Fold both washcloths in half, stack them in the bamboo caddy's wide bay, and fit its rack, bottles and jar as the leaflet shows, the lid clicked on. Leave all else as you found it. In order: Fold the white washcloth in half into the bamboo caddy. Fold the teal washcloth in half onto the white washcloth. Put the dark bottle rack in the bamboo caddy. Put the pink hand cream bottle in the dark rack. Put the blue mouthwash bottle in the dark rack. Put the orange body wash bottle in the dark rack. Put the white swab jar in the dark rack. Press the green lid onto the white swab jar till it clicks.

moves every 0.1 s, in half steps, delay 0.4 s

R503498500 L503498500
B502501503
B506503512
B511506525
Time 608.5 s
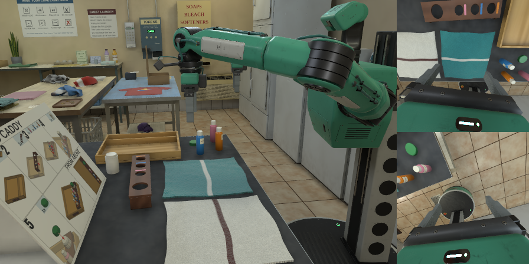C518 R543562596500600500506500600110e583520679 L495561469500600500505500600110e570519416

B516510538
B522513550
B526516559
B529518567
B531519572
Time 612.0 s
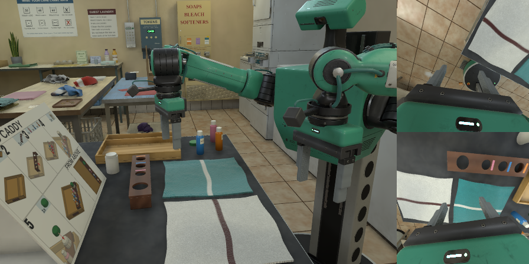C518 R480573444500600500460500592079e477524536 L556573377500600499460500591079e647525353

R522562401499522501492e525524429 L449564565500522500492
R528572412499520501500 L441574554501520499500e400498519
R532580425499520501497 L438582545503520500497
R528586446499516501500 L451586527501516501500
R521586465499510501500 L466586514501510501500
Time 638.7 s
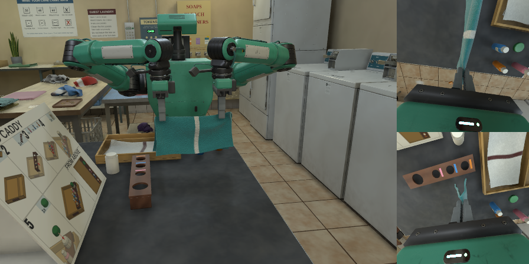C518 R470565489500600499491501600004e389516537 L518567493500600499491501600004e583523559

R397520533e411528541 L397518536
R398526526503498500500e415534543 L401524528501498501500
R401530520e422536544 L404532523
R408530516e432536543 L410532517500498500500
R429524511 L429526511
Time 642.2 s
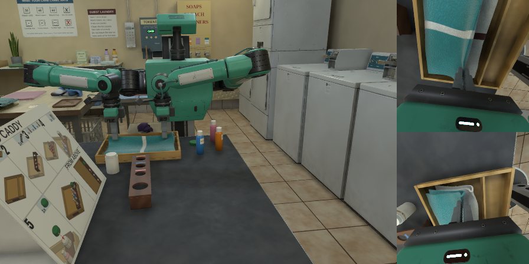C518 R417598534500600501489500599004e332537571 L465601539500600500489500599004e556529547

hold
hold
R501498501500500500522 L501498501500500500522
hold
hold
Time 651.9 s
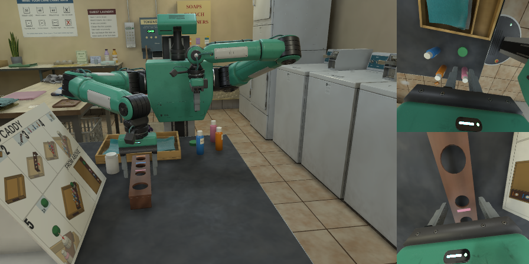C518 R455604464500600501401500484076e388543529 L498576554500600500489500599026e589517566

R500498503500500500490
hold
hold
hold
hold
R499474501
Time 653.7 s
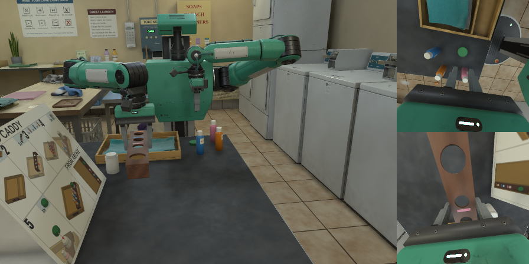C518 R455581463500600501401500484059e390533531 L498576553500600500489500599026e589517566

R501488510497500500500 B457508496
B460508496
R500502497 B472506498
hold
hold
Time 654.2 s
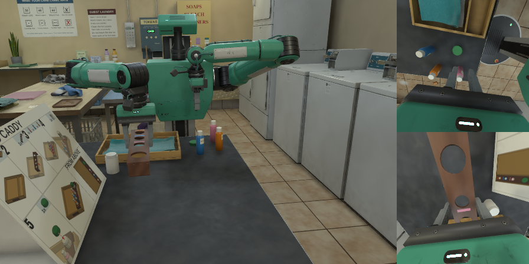C518 R454582472500600501401500484059e390533540 L498576562500600501490499599026e589517574

hold
hold
hold
hold
hold
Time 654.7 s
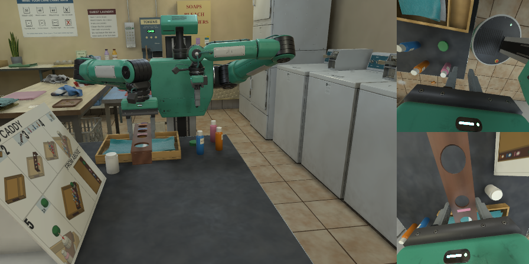C518 R454581484500600501401500485059e391534552 L499576574500600500490500600026e590518585

hold
hold
hold
R497494523500512500500
R493490544500526500500
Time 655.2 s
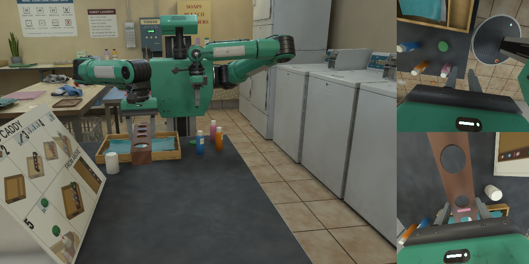C518 R454581485500600501401500485059e390533553 L498575574500600500490500600026e590517585

R486486568500540500500
R483482585500552500500
R483480596500558500500
R482480600501560501500e442476533
R482480600501560501500e446476534
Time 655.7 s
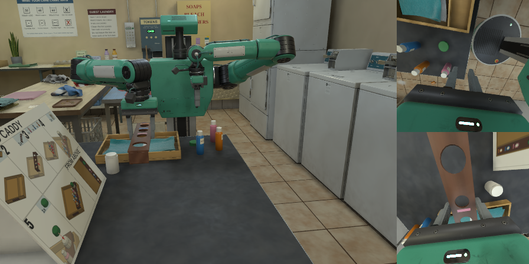C518 R453581489500600501400500494059e386532554 L498576574500600500490500600026e590517585

R483480602501562501500e448478535
R483480602503562500500e452478537
R483480602503562500500
R482482600501560501500
R482482600501560501500
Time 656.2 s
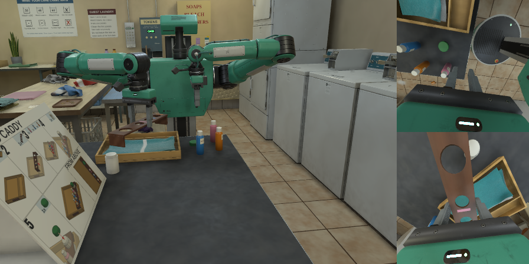C518 R448577512500600500410500544059e370527562 L498576574500600500490500600026e590517585

R482484600500560500500
R483490599500560500500e468480538
R485502592501556501500e470482535
R489514579503548500500
R493526550501528501500
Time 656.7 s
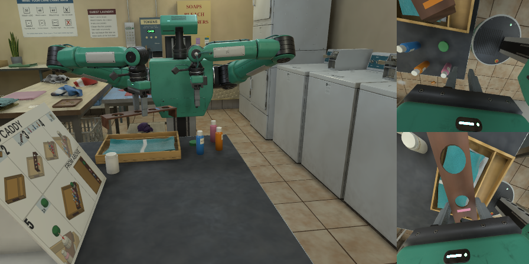C518 R443573538500600500447499585059e357522573 L498576574500600500490500600026e590518585

R499528521500512500500
R500518506
hold
R500500503
hold
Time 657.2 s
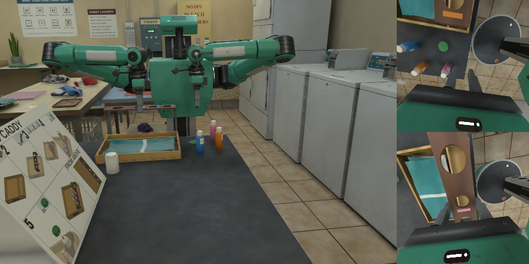C518 R439575559499600501488499599059e349519580 L498575574500600500490500600026e590518585

R501498501
hold
hold
R504498501
hold
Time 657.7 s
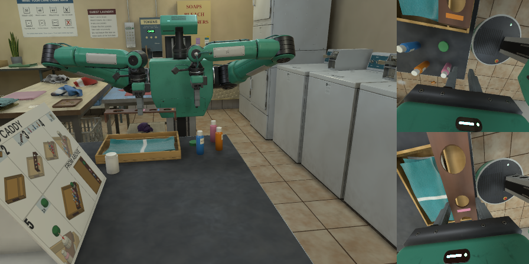C518 R439578559500600501490499599059e349520580 L498576574500600500490500600026e590518585

hold
hold
R499516504
R499536504
R496554504
R496558504e497522492
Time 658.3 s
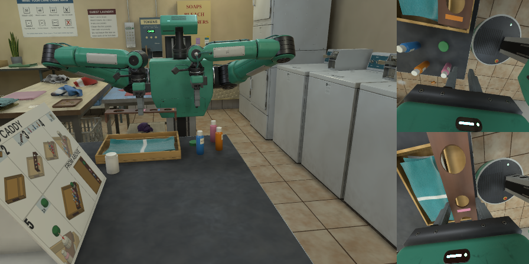C518 R440578559500600501489499599059e349520580 L498576574500600500490500600026e590518585

R499552504500500500500e500518492
R499540504e503516492
R500522503
hold
hold
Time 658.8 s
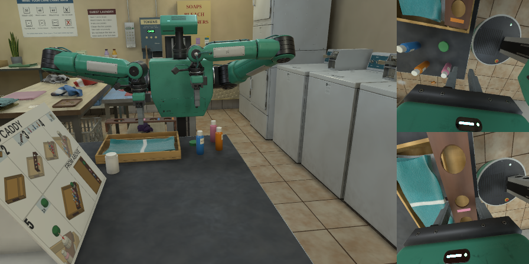C518 R439590560500600501490499599059e349525579 L498576574500600500490500600026e590518585

hold
R501498501
R500500500497500497500
R500502500
R499504501
R500508503
R501510501
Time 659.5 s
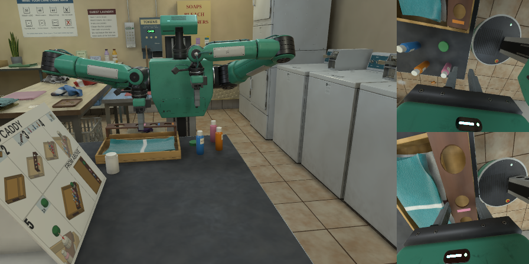C518 R439594560500600501490499599059e349527578 L498576574500600500490500600026e590518585

R501510501
R501508501
R500508503
R500508503
R500510503
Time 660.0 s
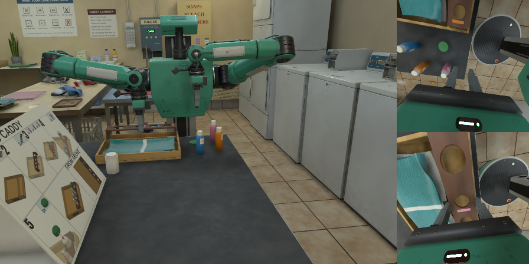C518 R438596560501600500490500599059e348528578 L498576574500600500490500600026e590518585

R501510501
R501510501
R501508501
R500508503
R500506503
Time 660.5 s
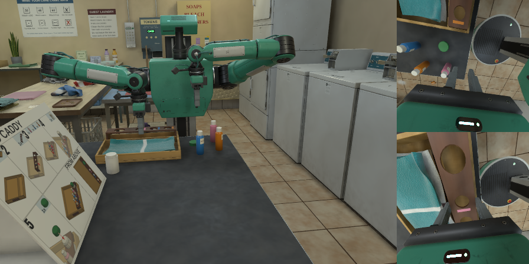C518 R438599560501600500489500599059e348530577 L498576574500600500490500600026e590518585

hold
R500500503
hold
hold
R501500501500500500513
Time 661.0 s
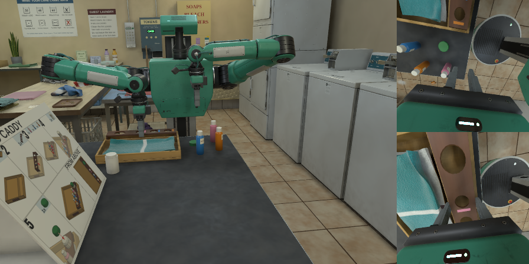C518 R438602560501600500489500599059e348531577 L498576574500600500490500600026e590518585

hold
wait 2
R506486503 L513498504
R511464503 L531498506
R535450501500500500497e533466484 L559498508
R569448501e565454463 L585500511
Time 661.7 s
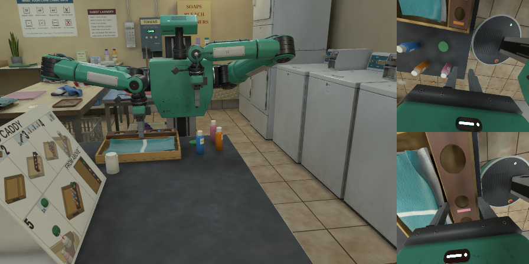C518 R438602560501600500490500599072e348531577 L498576574500600500490500600026e590518585

R598456504501500501497e589454448 L600500513
R609466504 L605500514
R615476504500500500496 L605498514
R615482504500500500500 L605496514e578532586
R612486504500500500497 L605498514e571532590
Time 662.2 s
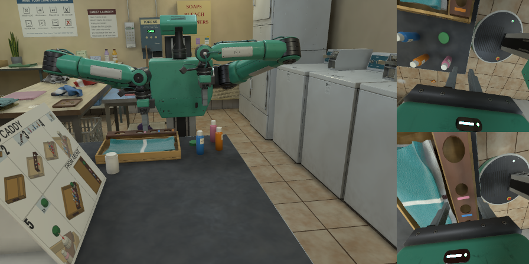C518 R446594560502600500490500599069e354525573 L509575575500600500490500600026e600520592

R612488504 L603498515e564534592
R615490504500500500497 L605498514
R615490504e616490480 L603498513
R612490504500500500497e610494489 L600498513
R606488504e607498494 L596498514
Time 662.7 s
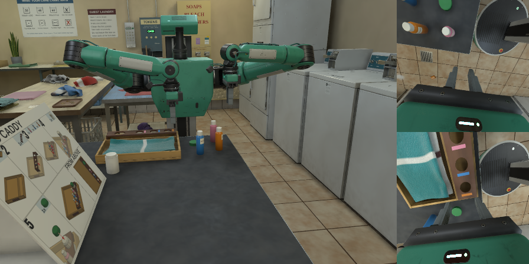C518 R475588560500600501490499599059e383517560 L537576579499600500490500600026e622529614

R589490504e591504497 L581498513
R568492503e566502501 L559498508
R538496501 L533498504
R514496500 L511496503
R501496501500500497497
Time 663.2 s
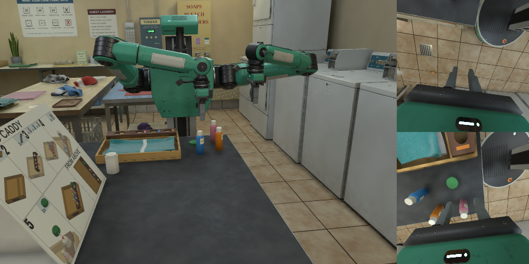C518 R505585561499600501490499599053e414515556 L564576582499600500490500600026e635540639

R499498501500500497497
R499500501500500500500 L499498501
hold
R497498503
hold
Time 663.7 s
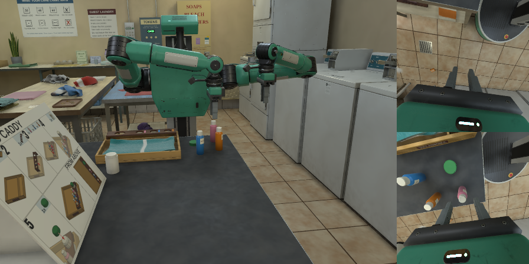C518 R516584562500600501490499599050e424515556 L573576583500600500490500600026e637543646

hold
hold
hold
hold
R496498501 L496498501
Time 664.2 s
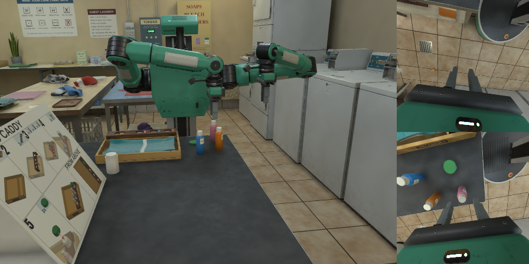C518 R516584562500600501490499599050e424515556 L573576583500600500490500600026e637543646

R493498501
L496498501
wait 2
R499518501
R499538501
R499556501
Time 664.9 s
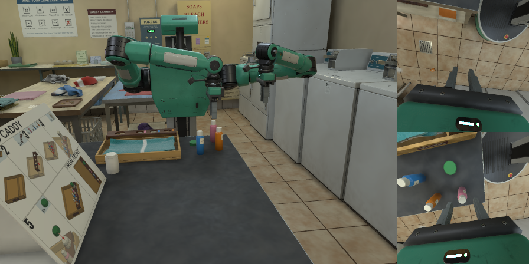C518 R515584562500600501490499599050e423515556 L573576583500600500490500600026e637543646

R499560501
R500550503
R500534503
R499516501
hold
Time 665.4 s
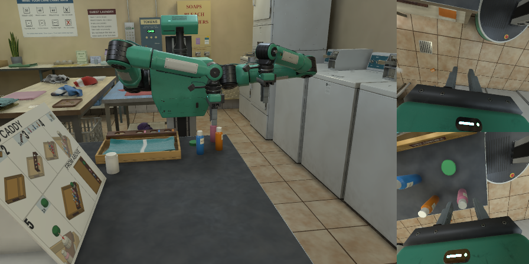C518 R515593561500600501490499599050e424518555 L573576583500600500490500600026e637543646

hold
R497498503500500500460
R499498501500500500460
R499498501500500500462
hold
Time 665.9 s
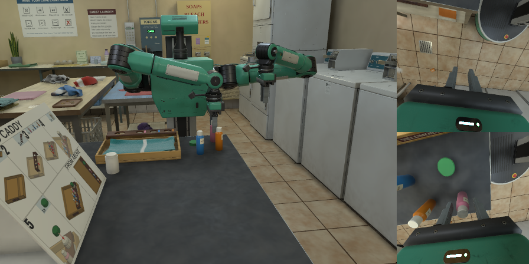C518 R515600561500600501490499599050e425522553 L573576583500600500490500600026e637543646

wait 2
R493476501
R486452500
R458438500
R426438500
R402446499e402470513
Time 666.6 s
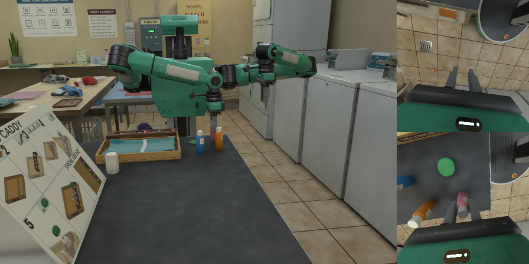C518 R515600561499600501490499599028e425522553 L573576583500600500490500600026e636543646

R393458497500500500500e393476517
R388468499e390486520
R388474499e390496523
R385476499e390502528
R387480500e391506536
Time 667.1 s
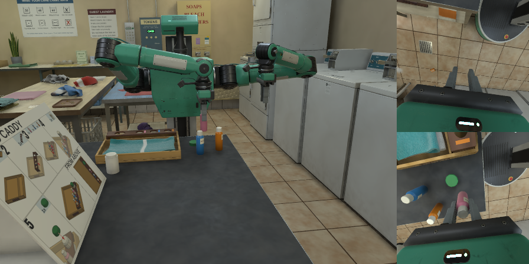C518 R502586561500600501490499599028e410515556 L573576583500600500490500600026e637543646

R387480500e391510541
R385478499e390514548
R385480499e394520552
R385486499e398526557
R393500500e407532557
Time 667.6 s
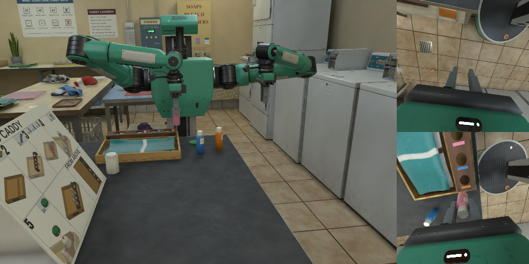C518 R473579560500600501490499599028e380514563 L573576583500600500490500600026e637543646

R404512500e419538552
R441526500e452530531
R473532501
R496522501
hold
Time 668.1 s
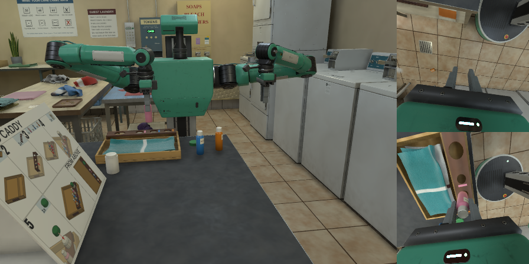C518 R444576560500600501490499599028e352519577 L573576583500600500490500600026e637543646

hold
hold
R497514503
R496530501
R496542501
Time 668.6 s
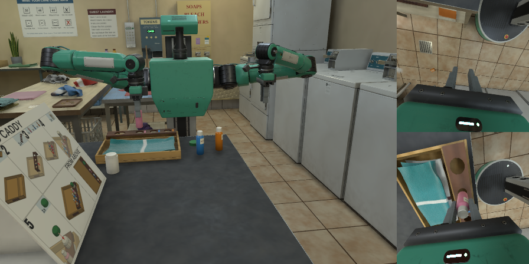C518 R436581559500600501490499599028e346524581 L573576583500600500490500600026e637543646

R497544503
R499544504
R500542503
R499532501
R499522501
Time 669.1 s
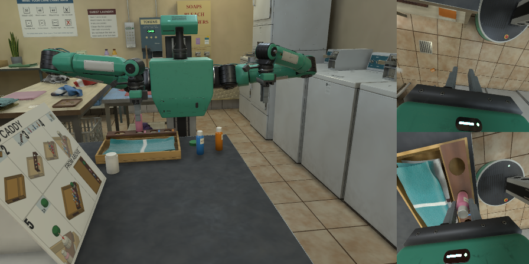C518 R436587559500600501490499599028e346527581 L573576583500600500490500600026e637543646

R500510503
hold
hold
R499500501
R499500501500500500513
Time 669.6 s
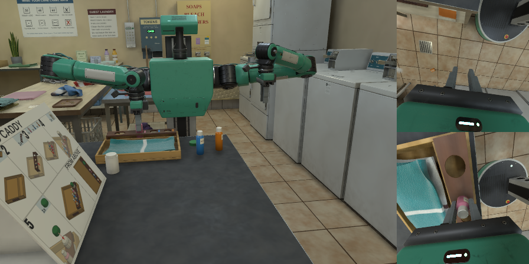C518 R436597560500600501490499599028e346531579 L573576583500600500490500600026e637543646

hold
hold
hold
R499494501
R499476501e501486504
R500454500e501476507
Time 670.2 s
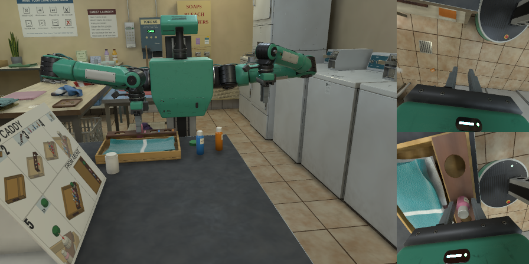C518 R436597560500600501490499599041e346531579 L573576583500600500490500600026e637543646

R510428496e511466503
R523414489500500500503e523460494
R548424474e549458473
R571444463e569460456
R588468455e586468445
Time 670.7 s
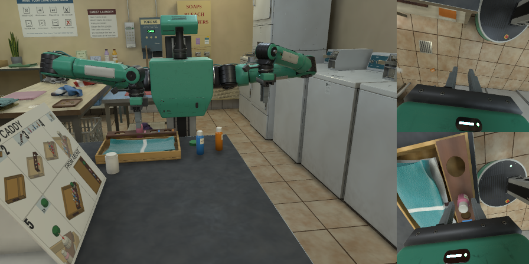C518 R436591559500600501490499599041e346529580 L573576583500600500490500600026e637543646

R593486452e592478445
R595500450e596488446
R593506452499500499503e595496450
R592514453e595502453
R592518453e596508457
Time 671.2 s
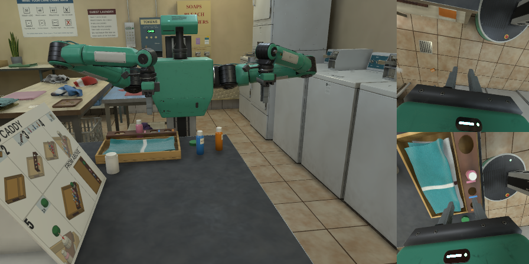C518 R453576551499600501490499599044e359519572 L573576583500600500490500600026e637543646

R593522452e598514462 L497498503
R590524452499500499503e598518467
R586526453
R581524456
R565520466
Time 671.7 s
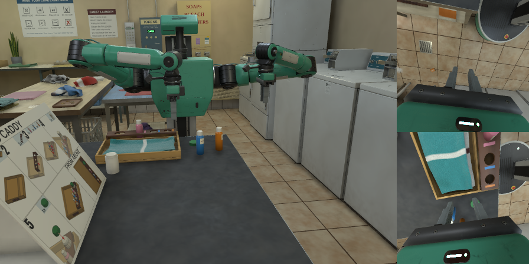C518 R478579538499600501490498599047e385517560 L573576583500600500490500600026e637543646

R544512476
R520506489
hold
R497500500
hold
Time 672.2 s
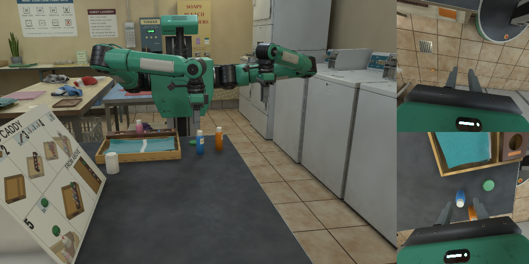C518 R499584527499600502490498599050e408522553 L573576583500600500490500600026e637543646

R499502501
R499516501
R499534501
R499550501
R499554501
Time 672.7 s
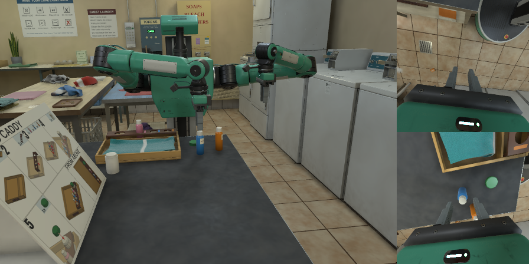C518 R500585526500600501490499599050e411523553 L573576583500600500490500600026e636543646

R499546501
R499532501
R497514503
R497504503
hold
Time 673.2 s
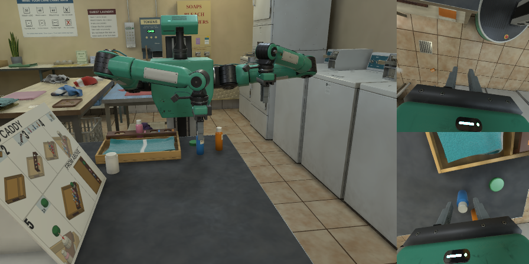C518 R501596526500600501490499599050e412528551 L573576583500600500490500600026e637543646

R499498501500500500460
R499498501500500500460
R499498501500500500460
hold
hold
hold
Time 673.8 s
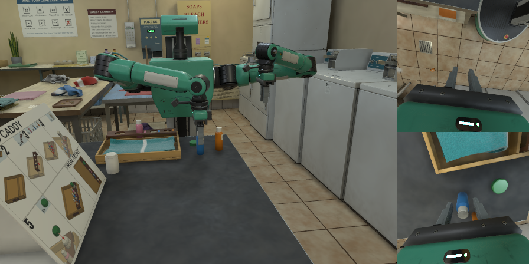C518 R501599526500600501490499599040e412530550 L573576583500600500490500600026e637543646

R494478503
R490456507e493474507
R470438521
R446434537
R428442550
R421452557
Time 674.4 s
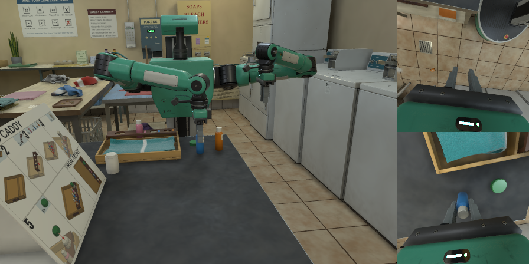C518 R500597526500600501490499599028e412529550 L573576583500600500490500600026e637543646

R417462561
R415466562
R414470564e415482537
R415472562e418484540
R414476564e415492543
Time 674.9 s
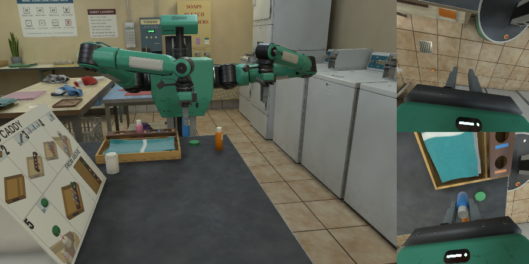C518 R485583537500600500490500599028e396520555 L573576583500600500490500600026e637543646

R414482564e414500544
R419496558e421508543
R429510551e432514537
R456524533
R482530516
